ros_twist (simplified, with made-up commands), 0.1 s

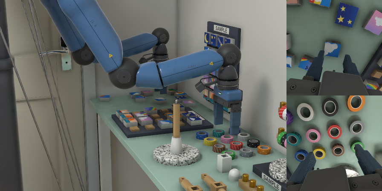R 549 -361 77, 0 0 -100, 0 -100 0, 94. L 539 195 61, 0 0 -100, 8 -100 0, 46. Base. Camera -149 -1628 568, 31 91 -26, 95 -32 -1

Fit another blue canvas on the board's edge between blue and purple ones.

right_twist: {linear: {x: 0.000, y: 0.000, z: 0.000}, angular: {x: 0.00, y: 0.00, z: 0.00}}
right_gripper: {position: 0.094}
left_twist: {linear: {x: -0.003, y: 0.003, z: -0.004}, angular: {x: 0.00, y: 0.00, z: 0.00}}
left_gripper: {position: 0.046}
cmd_vel: {linear: {x: 0.000, y: 0.000}, angular: {z: 0.00}}
